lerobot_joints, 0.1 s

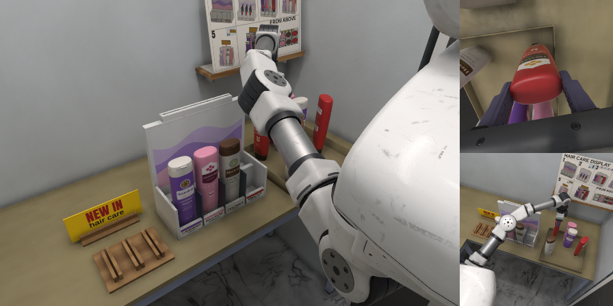R joints 21 108 110 41 64 91 -144, 762 -450 217, 0 0 -100, 100 -8 0, 62. Torso joints 688. Base. Camera 181 352 701, 56 -61 -57, -74 -68 0
{"j1.pos": 21.4, "j2.pos": 107.8, "j3.pos": 109.8, "j4.pos": 40.5, "j5.pos": 63.5, "j6.pos": 91.3, "j7.pos": -144.3, "grip.pos": 56, "t1.pos": 688.1, "forward.pos": 0.0, "left.pos": 0.0, "turn_left.pos": 0.0}

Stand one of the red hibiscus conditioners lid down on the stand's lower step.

{"j1.pos": 22.4, "j2.pos": 109.2, "j3.pos": 109.2, "j4.pos": 38.1, "j5.pos": 63.2, "j6.pos": 93.8, "j7.pos": -142.3, "grip.pos": 51, "t1.pos": 688.3, "forward.pos": 0.0, "left.pos": 0.0, "turn_left.pos": 0.0}
